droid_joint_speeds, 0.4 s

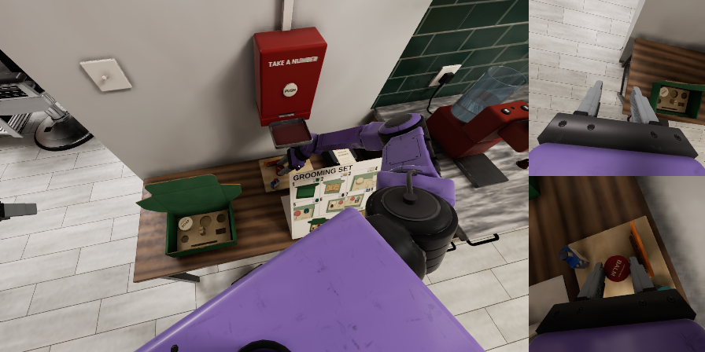R joints 62 62 69 72 140 35 -105, 491 -368 44, 29 50 -82, 87 -50 0, 45. L joints 139 67 32 99 89 60 -15, 571 385 366, 40 -14 -91, -34 -94 0, 50. Torso joints 830. Base. Head -32 60. Camera 107 -35 830, 43 -27 -86, -53 -85 0

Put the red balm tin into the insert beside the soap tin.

[0.15, 0.11, -0.07, 0.17, -0.11, -0.01, 0.14, 0.63, 0.00, 0.00, 0.00, 0.00, 0.00, 0.00, 0.00, 0.47, 0.000, 0.000, 0.000, 0.000, 0.00, 0.00]
